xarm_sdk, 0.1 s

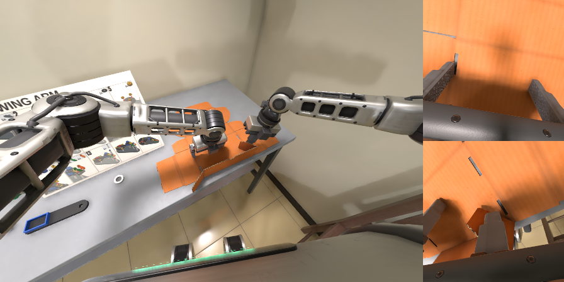R 432 -206 48, 4 25 -97, -6 -97 -25, 0. L 444 -39 17, 26 7 -96, 26 -96 0, 109. Base. Head -8 52. Camera 113 -11 493, 62 -9 -78, -14 -99 0
right.set_servo_cartesian([431.6, -205.8, 48.3, -165.3, -1.2, -3.8])
right.set_gripper_position(0)
left.set_servo_cartesian([443.9, -39.1, 16.9, -180.0, -15.7, 15.3])
left.set_gripper_position(839)
base.move(0.0, 0.0, 0.0)
head.move(-8.0, 51.7)

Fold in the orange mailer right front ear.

right.set_servo_cartesian([417.2, -194.7, 45.6, -163.6, -2.9, 5.1])
left.set_servo_cartesian([440.5, -35.4, -0.1, -180.1, -14.9, 14.7])
left.set_gripper_position(850)
